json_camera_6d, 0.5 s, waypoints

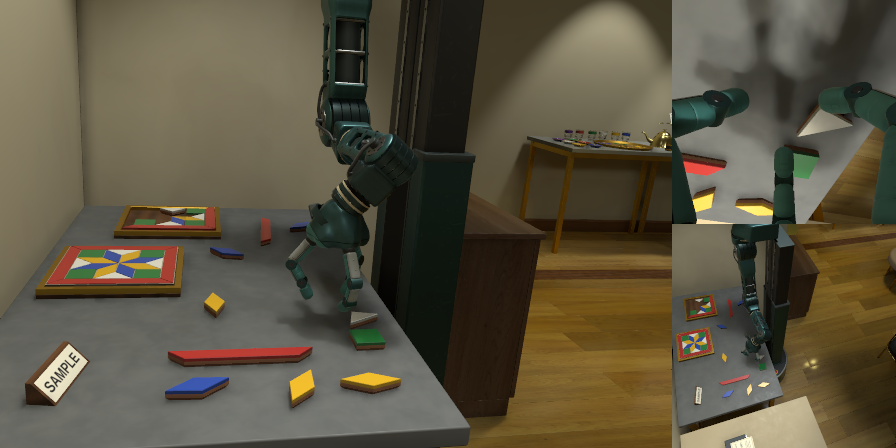R -6 118 983, -9 96 26, 99 10 -4, 62, tips 0 -40 146, 34 20 146, -34 20 146. Base. Camera 419, 7 -96 -27
{"arm": {"position": [-0.006, 0.118, 0.983], "rotation": [0.060, -0.257, 0.965, 0.994, 0.099, -0.036], "gripper": 0.062, "thumb": [0.000, -0.040, 0.146], "index": [0.034, 0.020, 0.146], "middle": [-0.034, 0.020, 0.146]}, "base": [0.000, 0.000, 0.000]}

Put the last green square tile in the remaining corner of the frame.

{"arm": {"position": [0.052, 0.150, 0.922], "rotation": [0.028, -0.265, 0.964, 0.997, 0.079, -0.008], "gripper": 0.062, "thumb": [0.000, -0.040, 0.146], "index": [0.034, 0.019, 0.145], "middle": [-0.034, 0.019, 0.146]}, "base": [0.000, 0.000, 0.000]}
